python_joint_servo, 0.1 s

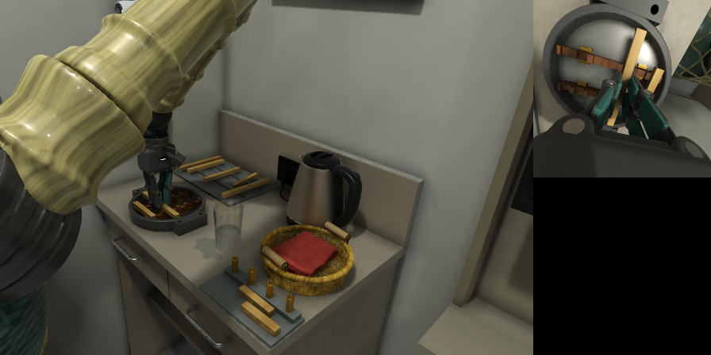R joints 126 6 45 117 115 43 10, 566 82 50, 0 -1 -100, -97 26 0, 12. Torso joints 549. Base. Camera -60 -589 528, 79 45 -42, 51 -86 5
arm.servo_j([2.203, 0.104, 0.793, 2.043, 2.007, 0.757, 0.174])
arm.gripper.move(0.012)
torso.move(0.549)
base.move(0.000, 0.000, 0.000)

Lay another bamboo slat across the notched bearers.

arm.servo_j([2.199, 0.102, 0.788, 2.044, 2.001, 0.750, 0.179])
arm.gripper.move(0.000)
